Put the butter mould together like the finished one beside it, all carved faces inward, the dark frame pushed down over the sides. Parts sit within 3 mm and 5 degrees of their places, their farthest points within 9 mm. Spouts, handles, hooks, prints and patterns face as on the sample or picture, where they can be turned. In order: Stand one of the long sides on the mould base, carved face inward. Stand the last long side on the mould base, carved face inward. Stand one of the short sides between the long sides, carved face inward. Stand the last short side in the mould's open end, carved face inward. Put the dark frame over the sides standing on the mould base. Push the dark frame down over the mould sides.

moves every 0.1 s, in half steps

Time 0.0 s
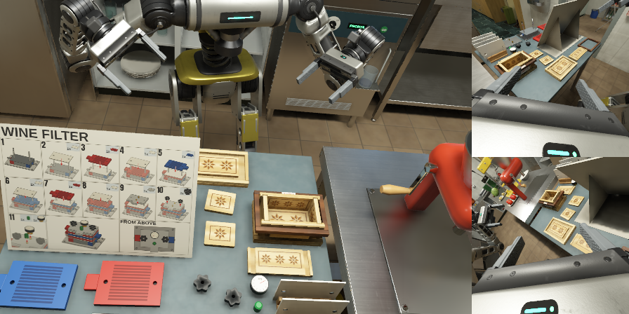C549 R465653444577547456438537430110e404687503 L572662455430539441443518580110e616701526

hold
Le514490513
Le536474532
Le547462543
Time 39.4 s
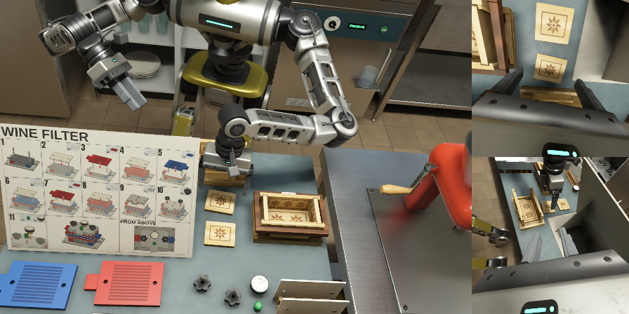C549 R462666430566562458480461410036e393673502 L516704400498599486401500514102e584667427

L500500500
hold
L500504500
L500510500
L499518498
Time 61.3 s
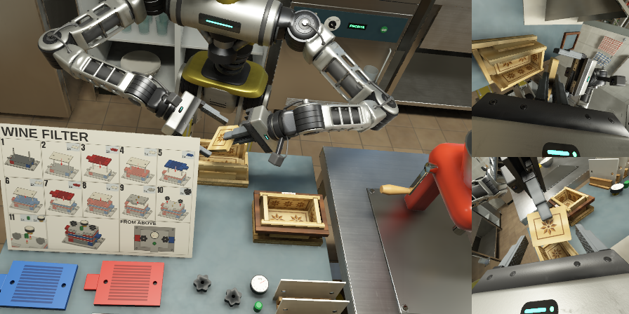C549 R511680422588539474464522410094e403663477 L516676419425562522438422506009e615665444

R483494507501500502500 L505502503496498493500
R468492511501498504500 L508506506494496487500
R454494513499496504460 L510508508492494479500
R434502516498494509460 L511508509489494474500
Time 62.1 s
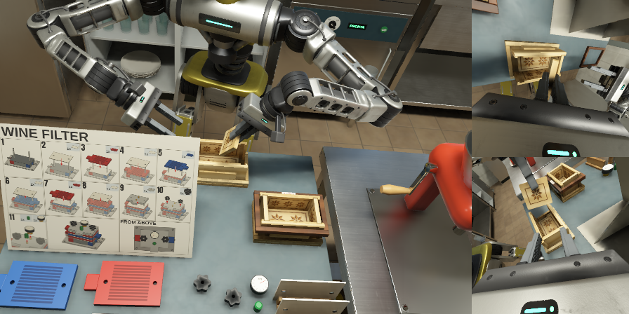C549 R482683429582554482470515406038e391660493 L521679423450586504414449508009e614658441

R403532524498486523500e475476546 L515510510488492470500
R402530522498488523500 L515508510488492470500
R402530522498488523500 L518508512487492468500
R402530522499486525500 L518506512487492468500
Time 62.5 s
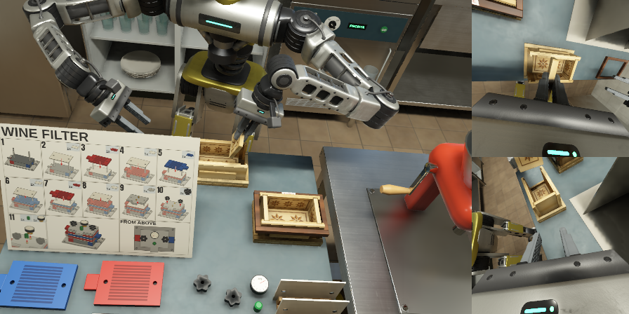C549 R460690435573568489478508403038e387655503 L525681425472596493404472506009e608655436

R402530522499486525500 L515506510488492470500
R402530521498486523500 L515508510488492472500e471474477
R402530522498486523500 L515508510487494475500e478464481
R401530523499486525500 L515510508490494478500e479472485
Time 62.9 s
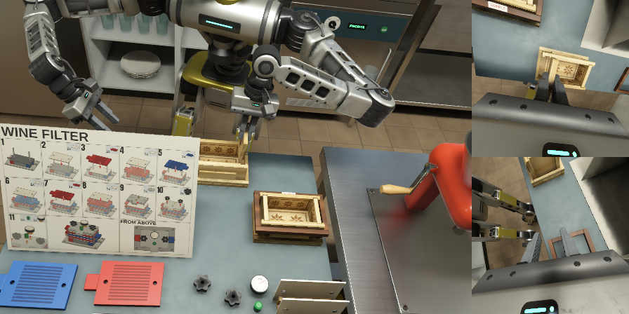C549 R441695439562578494486503401038e384653511 L528683427490598483400491503009e602650431

R402528522499486525500 L510510508493494483500e478484487
R414526519498488521500 L505510505495498489500e490484492
R428522516498490517500 L502508501498500494500e497490497
R447516512499494513500 L500506500e502492499
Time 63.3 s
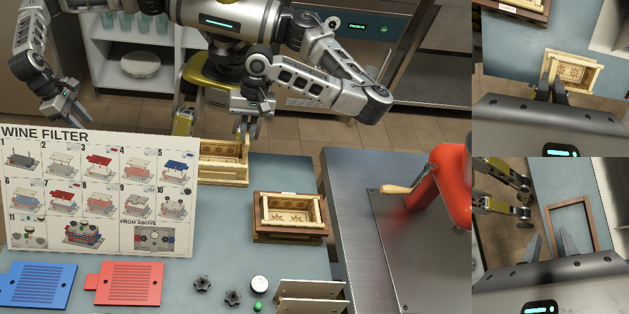C549 R420702444548588498496500400038e384651516 L529685428500598479400500501009e599647429

R467510507500496508500 L500502500e500500500
R484504502
R496502501501500502500
R500500500
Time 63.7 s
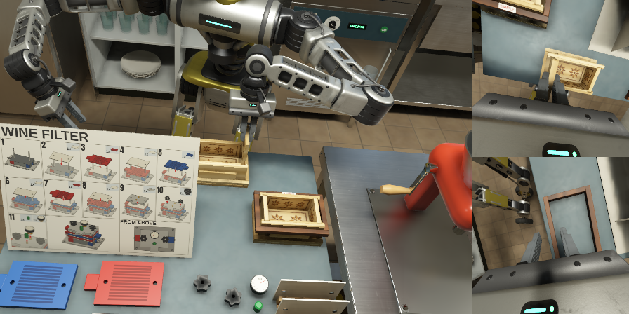C549 R417702444546589499497500400038e383651517 L529685428500598479400500501009e599647429

hold
hold
L500504500e504496501
L500508500e502490501
L500512500e507488502
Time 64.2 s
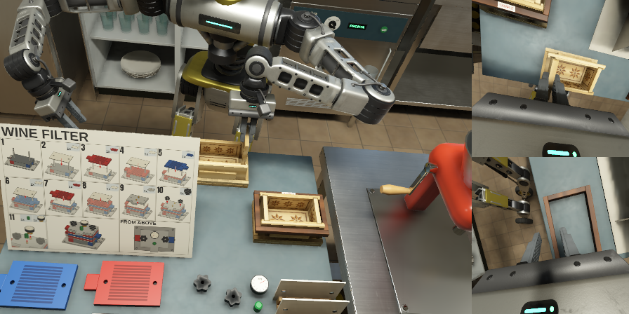C549 R417702444545589499497500400038e383651517 L529686428500598479400500501009e600646429

L500514500e507492502
L500518500
L500520500
L500524500
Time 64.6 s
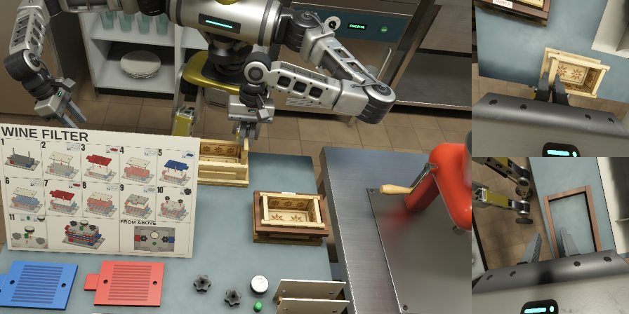C549 R417702444546589499497500400038e383651517 L529690428500598479400500501009e600646429

L500532500
L500538500
L500540500
L500538500
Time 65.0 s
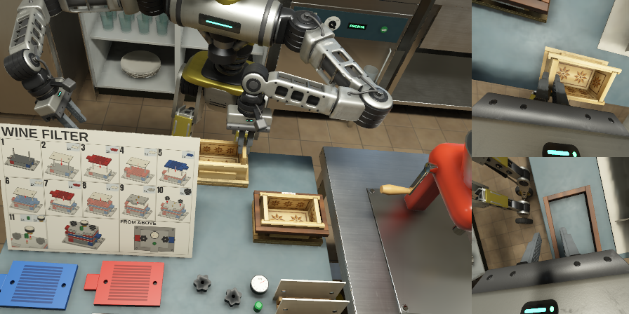C549 R417702444546589499497500400038e383651517 L529699428500598480400500501009e601650430

L500534500
L500528500
L500520500
L502512499
